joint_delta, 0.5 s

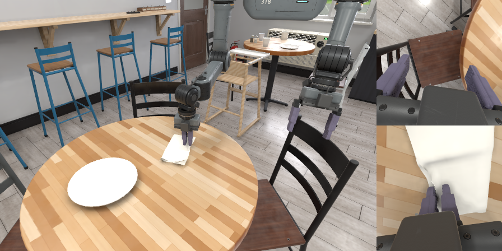R joints -2 -2 9 91 24 -89 -31, 406 -324 794, 0 2 -100, -3 -100 -2, 12. L joints 11 -5 -19 101 0 -95 19, 519 70 970, 29 -12 -95, -2 -99 11, 94. Torso joints 536. Base. Camera 1142 -162 1330, -83 -18 -52, -21 98 0

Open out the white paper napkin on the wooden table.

R497499498501501502501494 L500500500501500500500500 B500500500
